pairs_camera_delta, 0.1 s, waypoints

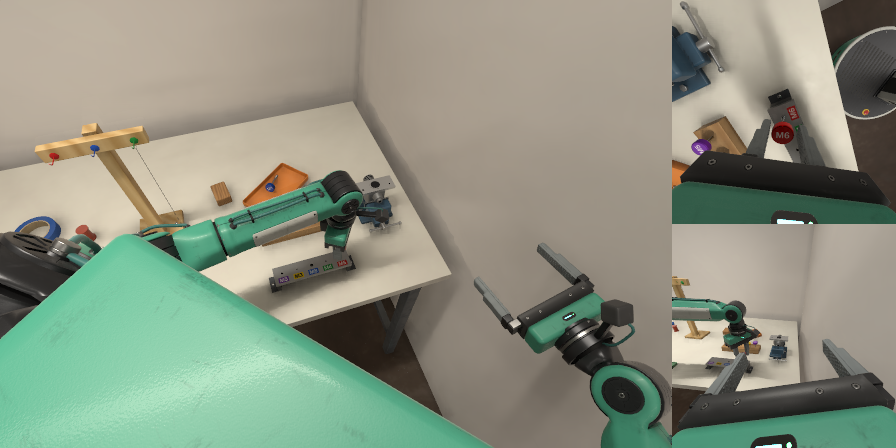R 288 73 580, -37 -65 66, 89 -46 5, 110. L 11 59 898, 0 58 81, -26 78 -56, 39. Camera 854, 0 -59 -81

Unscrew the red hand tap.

R: position x=+0 y=-1 z=+1 | L: position x=+1 y=+0 z=+4 rotation rx=+0.0 ry=+22.9 rz=+31.8
